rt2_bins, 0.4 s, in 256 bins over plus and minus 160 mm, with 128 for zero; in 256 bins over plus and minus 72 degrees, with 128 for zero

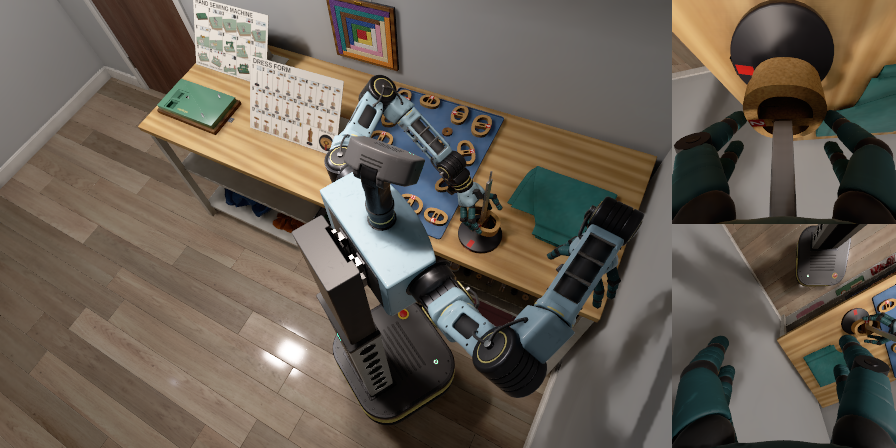R 332 -342 491, 0 0 -100, 0 100 0, 112, tips 19 -66 131, 19 66 131, -19 66 131, -19 -66 131. L 422 36 114, 20 -58 -79, 95 30 1, 78, tips 20 48 131, 19 -46 131, -19 -55 131, -19 55 131. Base. Camera -192 -544 1504, 13 51 -85, 86 -48 -16

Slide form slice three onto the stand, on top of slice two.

0 128 128 128 128 128 128 0 128 128 128 128 128 128 128 128 128 128 128 128 115 170 141 128 128 128 54 127 130 128 128 124 128 128 132 128 128 124 128 128 128 128
